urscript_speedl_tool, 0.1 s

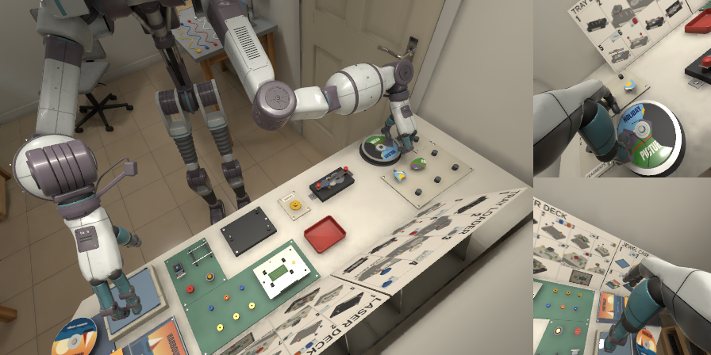R -339 557 198, 0 100 0, 22 0 -98, 119, tips 21 -14 152, 30 130 154, 6 130 155. L 388 808 732, -2 100 3, -39 -3 92, 29, tips 24 -24 133, 24 -92 135, 8 -55 93. Base. Camera 849, -8 79 60, 99 11 0

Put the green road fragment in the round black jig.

speedl(in_tool([0.000, 0.000, 0.000, 0.00, 0.00, 0.00]), a=5) # right
rq_move(0) # right
set_thumb([0.000, 0.000, 0.000]) # right
set_index([0.000, 0.000, 0.000]) # right
set_middle([0.000, 0.000, 0.000]) # right
speedl(in_tool([-0.066, -0.222, -0.001, 0.18, -0.02, -0.09]), a=5) # left
rq_move(194) # left
set_thumb([0.000, 0.000, 0.000]) # left
set_index([0.000, 0.000, 0.000]) # left
set_middle([0.000, 0.000, 0.000]) # left
set_base([0.000, 0.000, 0.00])
